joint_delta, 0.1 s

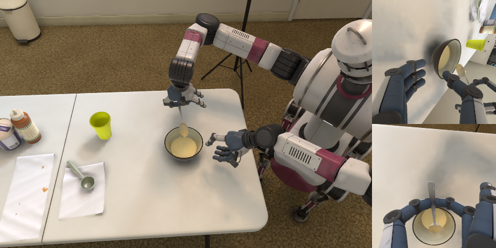R joints 160 75 67 106 97 111 65, 547 -477 140, -16 -18 -97, -80 60 2, 3, tips 0 -13 129, 23 93 137, 0 7 131, -23 93 136. L joints 139 -2 78 95 75 38 41, 592 -266 100, 24 -66 -71, 25 -67 70, 34, tips 0 27 145, 23 -25 147, 0 -25 147, -23 -25 147. Torso joints 28. Camera 1088 11 967, -47 -39 -79, -66 75 2

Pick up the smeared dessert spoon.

R502504497494490507494497t500502499i500500500m500496498r500500500 L498490501490497499503499t500500500i500501500m500501500r500501500
